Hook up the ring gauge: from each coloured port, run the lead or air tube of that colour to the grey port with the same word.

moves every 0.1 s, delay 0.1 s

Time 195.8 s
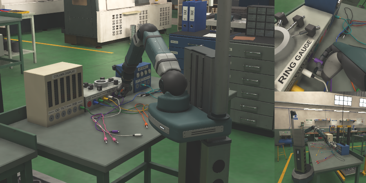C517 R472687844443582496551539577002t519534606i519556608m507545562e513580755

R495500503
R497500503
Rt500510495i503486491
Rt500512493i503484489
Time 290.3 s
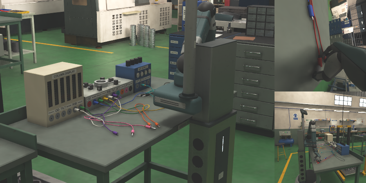C517 R622695879550586505491499600017t517524606i517570607m506543574e593561831

hold
R500502499t501505500i501496500
hold
Ri501496500
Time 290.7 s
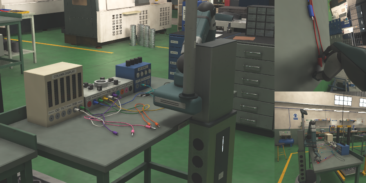C517 R622695879550586505491499600014t517526606i517568607m506543574e593561831

Ri500496500
Ri500496501
Rt500502500i500496501
Rt500497501i500496501
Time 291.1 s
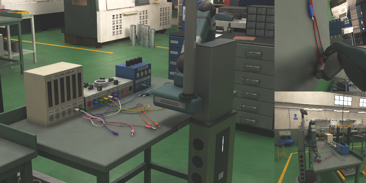C517 R622695879550586505491499600009t517529606i518564607m506543574e593561831

R500502499i500496501
Rt500496500i500496500
Ri500495500
R500502498499500500500
